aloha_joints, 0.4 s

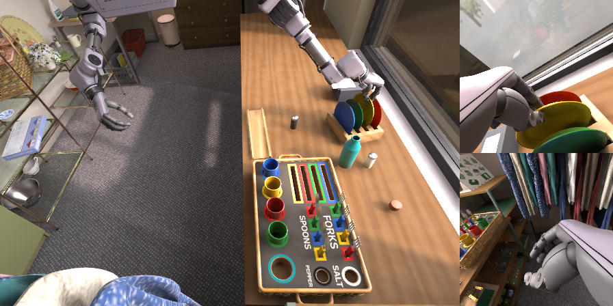R joints -59 3 139 40 -40 15, 177 -156 273, 9 72 -69, 96 -25 -14, 26, tips 15 26 125, 22 67 125, 5 67 125, -13 68 122, -33 68 109. L joints -16 49 48 6 -38 99, 187 829 171, 0 13 -99, 4 -99 -13, 0, tips 15 -40 124, 21 -54 126, 5 -54 125, -12 -41 58, -27 -38 54. Torso joints 712. Base. Camera 916 177 851, -64 3 -77, 16 98 -9
[-0.273, 0.855, 0.837, 0.103, -0.671, 1.723, 0.00, 0.015, -0.040, 0.124, 0.021, -0.054, 0.126, 0.005, -0.054, 0.125, -0.012, -0.041, 0.058, -0.027, -0.038, 0.054, -1.031, 0.052, 2.430, 0.691, -0.701, 0.266, 0.27, 0.015, 0.026, 0.125, 0.022, 0.067, 0.125, 0.005, 0.067, 0.125, -0.013, 0.068, 0.122, -0.033, 0.068, 0.109, 0.712, 0.000, 0.000, 0.000]

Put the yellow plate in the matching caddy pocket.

[-0.512, 1.072, 1.171, 0.298, -0.879, 1.827, 0.00, 0.018, -0.063, 0.115, 0.020, -0.039, 0.120, 0.005, -0.045, 0.120, -0.012, -0.042, 0.056, -0.027, -0.039, 0.051, -1.030, 0.054, 2.430, 0.689, -0.700, 0.269, 0.27, 0.015, 0.026, 0.124, 0.022, 0.067, 0.126, 0.005, 0.067, 0.125, -0.013, 0.068, 0.122, -0.032, 0.068, 0.109, 0.712, 0.000, 0.000, 0.000]
